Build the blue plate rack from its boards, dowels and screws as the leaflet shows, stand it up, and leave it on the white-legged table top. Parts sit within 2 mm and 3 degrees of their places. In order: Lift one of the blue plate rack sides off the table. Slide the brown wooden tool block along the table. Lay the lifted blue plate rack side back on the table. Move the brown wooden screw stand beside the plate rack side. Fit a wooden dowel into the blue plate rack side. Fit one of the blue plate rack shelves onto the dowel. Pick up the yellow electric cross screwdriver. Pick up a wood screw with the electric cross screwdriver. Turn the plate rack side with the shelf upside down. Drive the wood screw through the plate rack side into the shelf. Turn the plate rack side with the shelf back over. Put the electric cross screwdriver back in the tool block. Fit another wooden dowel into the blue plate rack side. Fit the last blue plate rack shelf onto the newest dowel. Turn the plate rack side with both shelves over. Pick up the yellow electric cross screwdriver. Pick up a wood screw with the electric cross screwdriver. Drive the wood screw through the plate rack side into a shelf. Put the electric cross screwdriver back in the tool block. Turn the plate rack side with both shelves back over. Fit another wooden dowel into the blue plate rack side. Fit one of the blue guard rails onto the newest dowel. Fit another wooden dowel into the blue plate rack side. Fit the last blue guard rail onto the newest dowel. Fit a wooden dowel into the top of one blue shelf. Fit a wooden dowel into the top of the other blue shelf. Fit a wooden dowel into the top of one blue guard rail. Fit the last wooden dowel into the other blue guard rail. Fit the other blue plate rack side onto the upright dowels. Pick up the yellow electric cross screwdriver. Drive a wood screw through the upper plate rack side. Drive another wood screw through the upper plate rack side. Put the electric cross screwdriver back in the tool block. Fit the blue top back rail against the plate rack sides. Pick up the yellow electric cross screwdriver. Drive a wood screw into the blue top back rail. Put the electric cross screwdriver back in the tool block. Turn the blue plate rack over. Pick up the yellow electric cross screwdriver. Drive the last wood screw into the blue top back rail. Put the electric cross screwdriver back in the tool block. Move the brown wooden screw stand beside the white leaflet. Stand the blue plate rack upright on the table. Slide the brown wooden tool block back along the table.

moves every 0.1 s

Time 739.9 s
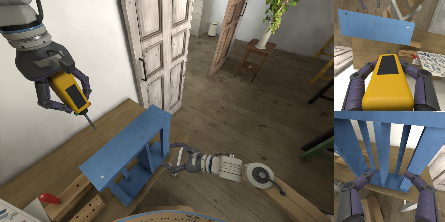C548 R504637310418543538543500591069t500457646i500543646e600605243 L442563314501600498456499410034t500525645i500474646e404486272

hold
L499500498500502500500
L497505500500506500500
L496513504500511500500e497511510
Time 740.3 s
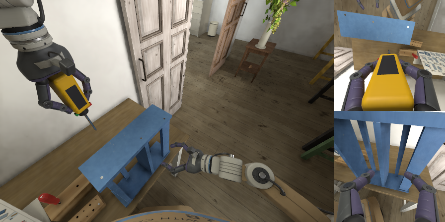C548 R504636310418543538543500591069t500457646i500543646e600605242 L441564314501600498452499412034t500525645i500474646e404486273

L495521507500516500500e494517515
L492529508501521500500e492521517
L488537508501526500500e489527519
L485544507500530500500e487534520
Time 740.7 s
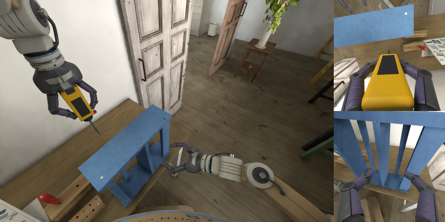C548 R504637310418543538543500591069t500457646i500543646e600605242 L438577318501600498428499431034t500525645i500474646e400496280

L481552505500533500500e484540519
L477560501501535500500e479546515
L473564495501536500500e474552509
L468565487501536500500e470555500
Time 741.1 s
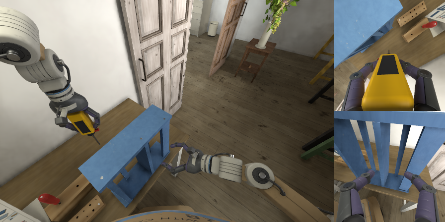C548 R504637310418543538543500591069t500457646i500543646e600605242 L428603319500600497403499475034t500525645i500474646e392515286

L464564480501534500500e467552490
L462559474501532500500e468549482
L462551470501529500500e470543475
L462544467501526500500e470536468
